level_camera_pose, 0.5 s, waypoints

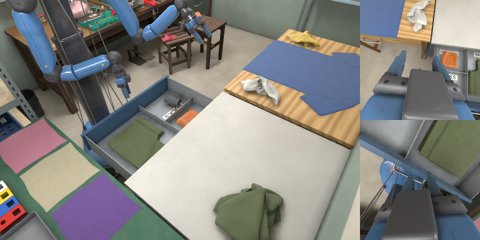R -333 865 1048, 15 98 -14, 4 -15 -99, 36. L 125 640 1253, 60 71 -38, -63 12 -76, 70. Base. Camera 1047, -2 72 69, 100 3 0
R417716512515598486504485401036 L531660563560571462437512424070 B500500500

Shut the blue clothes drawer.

R411717515517597486534481408036
